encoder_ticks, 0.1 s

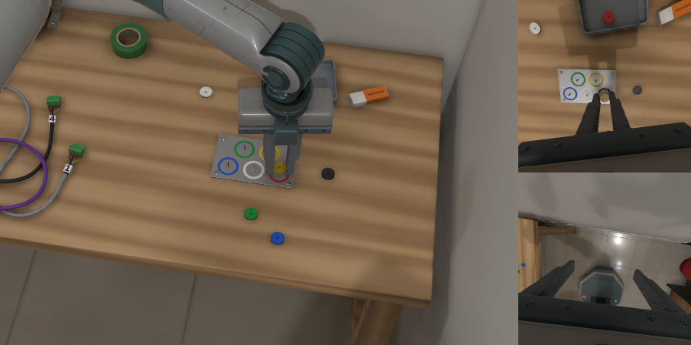R joints 113 5 -92 69 -69 98 -114, 634 53 295, 0 0 -100, 0 -100 0, 128. L joints 111 83 -120 105 90 -81 121, 475 572 30, 0 0 -100, 98 17 0, 20. Torso joints 619. Camera 516 -110 1152, -5 51 -86, 99 15 3
3332,2099,1000,2838,1268,3158,751,128,3308,2993,686,3244,3072,1132,3428,20,619

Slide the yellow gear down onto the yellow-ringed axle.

3332,2099,1000,2838,1268,3158,751,128,3323,3012,703,3239,3077,1100,3406,12,619
